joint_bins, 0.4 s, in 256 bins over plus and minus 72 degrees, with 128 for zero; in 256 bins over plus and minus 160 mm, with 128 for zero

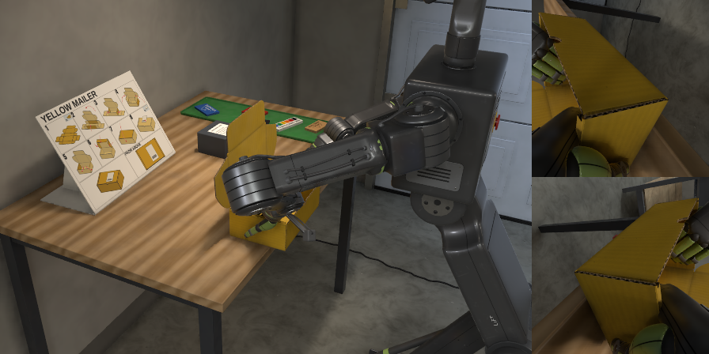R joints 31 51 -64 116 -147 43 138, 435 -144 827, 65 -15 -74, -1 98 -20, 4, tips 13 47 123, 20 67 124, 4 66 123, -12 69 122, -27 80 110. L joints 78 41 -123 116 5 -40 19, 434 109 826, 65 20 -73, -6 98 21, 4, tips 12 -48 123, 20 -67 124, 4 -66 124, -12 -65 121, -28 -68 109. Torso joints 464. Base. Camera -104 1194 1655, 36 -80 -48, -91 -42 1

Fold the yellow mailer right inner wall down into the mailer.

130 130 130 133 133 132 129 0 127 123 132 129 130 128 128 129 128 128 128 128 128 129 128 132 129 128 133 133 125 127 0 127 133 132 128 125 128 128 127 128 128 128 128 128 128 128 128 128 128 128
